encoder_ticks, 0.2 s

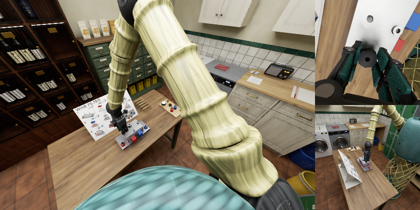R joints 130 -8 26 113 140 23 125, 609 39 150, 0 1 -100, -90 -43 0, 30. Torso joints 820. Base. Camera 126 -32 812, 66 -27 -70, -38 -92 0
3528,1959,2339,3338,3644,2305,3465,30,820,0,0,2048

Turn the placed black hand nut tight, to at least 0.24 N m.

3527,1958,2339,3335,3645,2312,3465,43,820,0,0,2048
